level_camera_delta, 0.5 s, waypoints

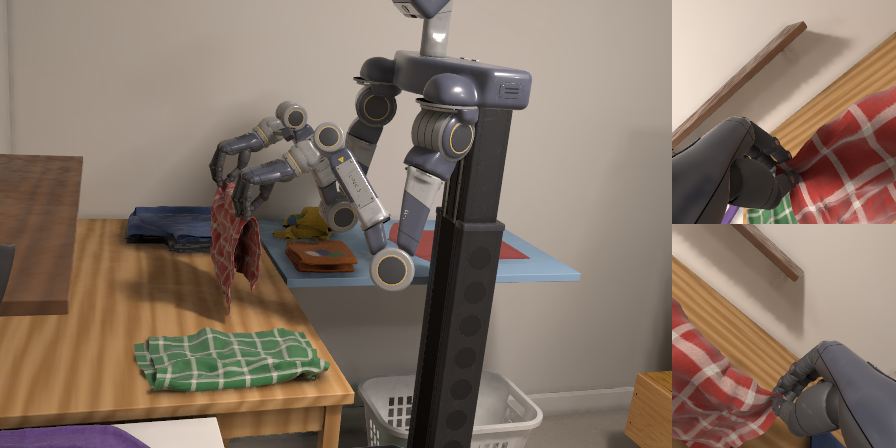R -239 424 1807, -26 96 -10, -90 -28 -35, 0, tips 15 43 122, 20 56 126, 5 53 125, -13 47 122, -27 50 109. L -157 425 1540, -27 96 -7, 94 28 22, 0, tips 20 -44 123, 23 -57 127, 4 -46 122, -13 -47 122, -28 -49 109. Base. Camera 1493, 2 27 96, 100 -9 0

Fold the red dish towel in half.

R495516498502500496500t504526487i500479491m500491495r500500500l500500500 L496516499502499496500t499473486i497522490m500502498l500500500 B500500500
